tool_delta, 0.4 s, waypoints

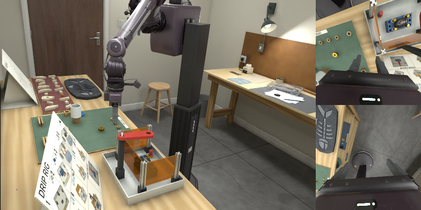R -162 262 1954, 0 100 0, 58 0 82, 110. L -142 471 954, 0 100 -1, 13 -1 -99, 44. Base. Camera 655, 3 39 92, 100 -8 0

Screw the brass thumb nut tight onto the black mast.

R500500500500500500500 L452367555500500545500 B500500500
